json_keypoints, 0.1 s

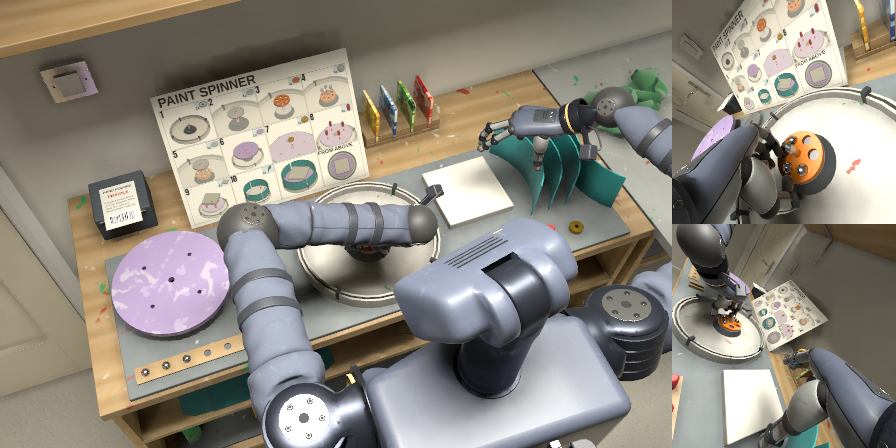R 541 -322 178, 15 20 -97, 57 78 25, 96, tips 15 -12 123, 24 105 124, 6 106 125, -10 40 66, -21 39 60. L 505 -3 54, 6 5 -100, -80 -60 -8, 17, tips 18 -25 107, 17 -69 108, 7 -44 73, -10 -41 61, -21 -38 57. Base. Camera -208 246 1199, 56 -15 -82, -30 -95 -3
{"right": {"points": [523.7, -345.9, 294.7, 508.3, -367.5, 164.1, 574.5, -276.7, 192.8], "thumb": [15.1, -12.3, 123.0], "index": [23.9, 105.4, 124.3], "middle": [5.9, 106.3, 125.3], "ring": [-10.2, 40.1, 66.2], "little": [-21.1, 38.6, 60.0]}, "left": {"points": [497.5, -8.9, 173.5, 490.3, -14.1, 52.4, 519.5, 7.9, 55.3], "thumb": [17.6, -24.8, 106.5], "index": [17.4, -69.2, 107.8], "middle": [6.6, -43.7, 72.8], "ring": [-9.7, -41.0, 61.4], "little": [-21.1, -38.4, 56.6]}, "base": [0.0, 0.0, 0.000]}

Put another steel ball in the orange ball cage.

{"right": {"points": [523.6, -345.8, 294.8, 508.2, -367.3, 164.2, 574.4, -276.5, 192.8], "thumb": [14.9, -12.0, 123.1], "index": [23.5, 105.5, 124.3], "middle": [5.5, 106.3, 125.3], "ring": [-10.4, 40.6, 66.3], "little": [-20.8, 38.6, 60.0]}, "left": {"points": [497.5, -4.6, 192.9, 489.5, -10.4, 71.9, 519.2, 12.0, 74.6], "thumb": [17.5, -24.6, 106.6], "index": [17.6, -69.7, 107.8], "middle": [6.6, -43.8, 74.4], "ring": [-9.7, -41.0, 63.3], "little": [-21.2, -38.8, 58.1]}}
